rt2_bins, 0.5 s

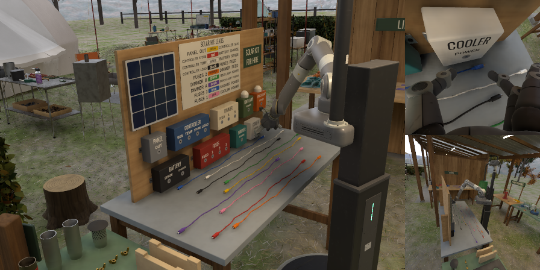R 726 -211 64, 65 -18 -74, -5 -98 19, 70, tips 0 -48 175, 30 123 159, 0 46 177, -30 123 159. Base. Camera -923 1365 851, 78 -53 -33, -57 -82 -4

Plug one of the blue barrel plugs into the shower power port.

0 137 131 106 128 128 128 138 128 128 128 128 128 128 128 128 128 128 128 128 128 128 128
